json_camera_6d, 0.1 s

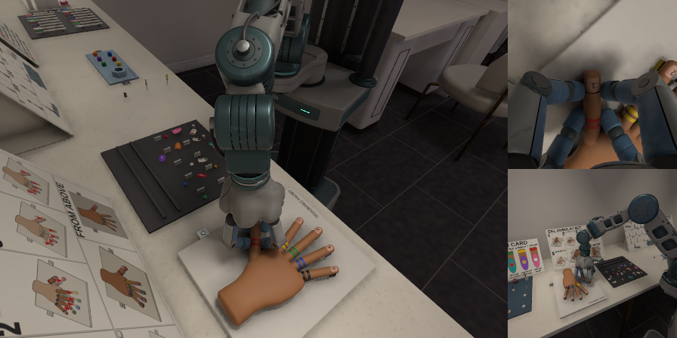R 3 124 551, 5 70 71, 70 48 -53, 28, tips 0 -23 155, 23 0 156, 0 24 156, -24 0 155. Base. Camera 510, 9 -71 -70
{"arm": {"position": [0.003, 0.124, 0.551], "rotation": [0.717, -0.520, 0.465, 0.695, 0.484, -0.531], "gripper": 0.028, "thumb": [0.000, -0.023, 0.155], "index": [0.023, 0.000, 0.156], "middle": [0.000, 0.024, 0.156], "ring": [-0.024, 0.000, 0.155]}, "base": [0.000, 0.000, 0.000]}

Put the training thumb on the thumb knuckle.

{"arm": {"position": [0.002, 0.131, 0.561], "rotation": [0.719, -0.526, 0.454, 0.693, 0.492, -0.528], "gripper": 0.013, "thumb": [0.000, -0.004, 0.146], "index": [-0.008, 0.000, 0.137], "middle": [-0.001, -0.009, 0.135], "ring": [0.008, 0.000, 0.136]}, "base": [0.000, 0.000, 0.000]}
